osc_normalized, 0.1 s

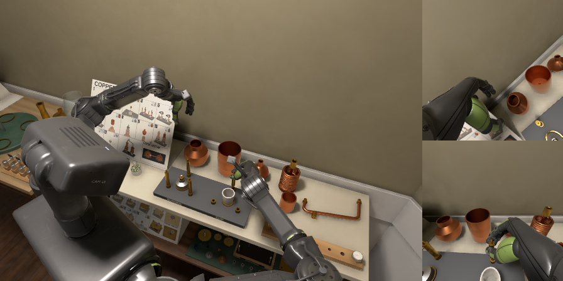R 537 2 117, -3 63 -77, 99 11 6, 6, tips 15 37 125, 24 56 125, 7 60 126, -10 43 56, -22 42 50. L 517 241 267, 0 0 -100, -98 -19 0, 58, tips 15 -10 124, 23 -83 126, 6 -83 125, -10 -40 66, -21 -39 60. Base. Camera -34 -410 909, 55 51 -67, 68 -73 1

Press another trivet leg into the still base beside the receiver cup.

[0.000, 0.000, -0.013, 0.000, 0.000, 0.000, 1.00, 0.000, 0.000, 0.000, 0.000, 0.000, 0.000, 0.000, 0.000, 0.000, 0.000, 0.000, 0.000, 0.000, 0.000, 0.000, 0.000, 0.000, 0.000, 0.000, 0.000, 0.000, -0.21, 0.000, 0.000, 0.000, 0.000, 0.000, 0.000, 0.000, 0.000, 0.000, 0.000, 0.000, 0.000, 0.000, 0.000, 0.000, 0.000, 0.000, 0.000]
